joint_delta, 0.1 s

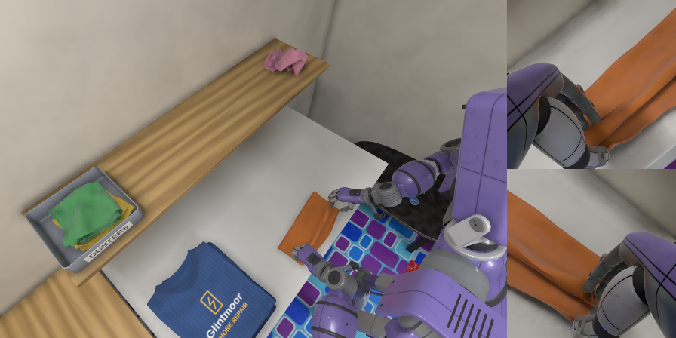R joints 41 64 -68 135 -6 -56 75, 352 -148 812, 13 9 -99, 96 23 15, 28, tips 15 25 124, 21 68 125, 4 69 125, -13 69 122. L joints 31 53 -60 137 -10 -66 69, 336 111 812, 14 -8 -99, -97 19 -15, 28, tips 15 -25 124, 21 -68 125, 4 -69 125, -13 -69 121. Torso joints 451. Base. Camera 305 451 1826, 36 -42 -83, -76 -65 0

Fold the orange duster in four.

R506511501521527483490499t500500500i500500500m500500500r500500499 L502508503521524481494499t500500500i500500500m500500500r500500500 B500500500
